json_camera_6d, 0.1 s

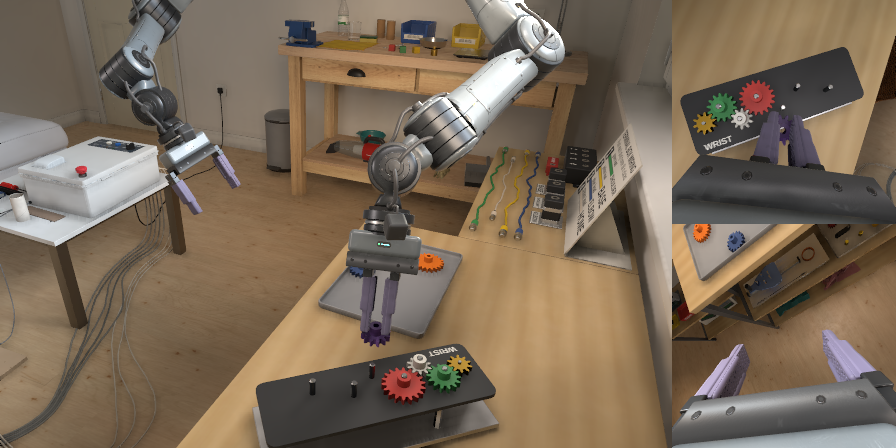R -251 -60 1048, 50 83 26, -63 55 -55, 94. L 54 134 687, -12 99 -1, -98 -11 18, 17. Base. Camera 573, 2 -88 -47
{"right": {"position": [-0.251, -0.060, 1.048], "rotation": [0.598, -0.115, -0.793, -0.625, 0.553, -0.551], "gripper": 0.094}, "left": {"position": [0.054, 0.134, 0.687], "rotation": [-0.173, -0.033, -0.984, -0.978, -0.115, 0.175], "gripper": 0.017}, "base": [0.000, 0.000, 0.000]}

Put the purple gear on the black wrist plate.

{"right": {"position": [-0.251, -0.060, 1.048], "rotation": [0.598, -0.115, -0.793, -0.625, 0.553, -0.551], "gripper": 0.094}, "left": {"position": [0.050, 0.150, 0.665], "rotation": [-0.174, -0.036, -0.984, -0.978, -0.113, 0.177], "gripper": 0.000}, "base": [0.000, 0.000, 0.000]}
